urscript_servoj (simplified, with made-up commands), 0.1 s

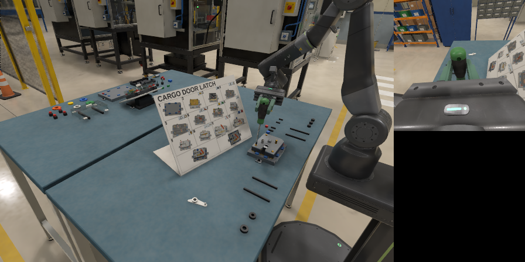R joints 6 30 101 69 93 -135, 386 148 209, -18 96 -24, 98 18 1, 32. Torso joints 487. Base. Camera 141 887 553, 51 -69 -52, -80 -60 2
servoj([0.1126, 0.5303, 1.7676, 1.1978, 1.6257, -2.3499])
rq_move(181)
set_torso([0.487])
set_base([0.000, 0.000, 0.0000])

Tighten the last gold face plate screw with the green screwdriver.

servoj([0.1338, 0.4981, 1.8243, 1.2452, 1.5514, -2.3496])
rq_move(255)
